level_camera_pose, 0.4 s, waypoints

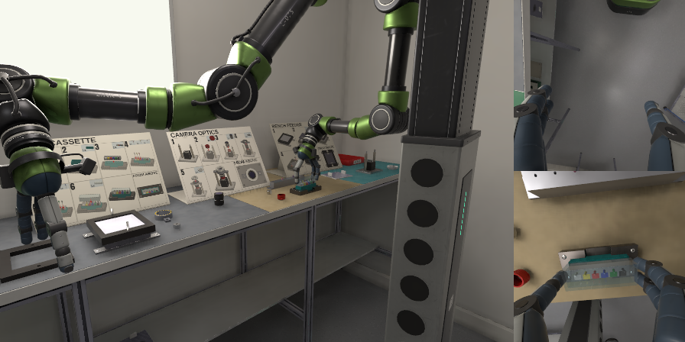R 207 322 1308, -1 100 2, 78 0 63, 92, tips 0 -54 145, 12 55 146, -12 55 147. L -322 214 448, 0 100 0, 75 0 -66, 126, tips 0 75 145, 12 -74 147, -12 -74 147. Base. Camera 379, 0 21 98, 100 1 0
R552580577499600502578500563092t500500500i500500500m500500500 L420553362500600500575500434126t500500500i500500500m500500500 B500500500

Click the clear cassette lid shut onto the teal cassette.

R552582577499600501578500563077t500514500i500488500m500490500
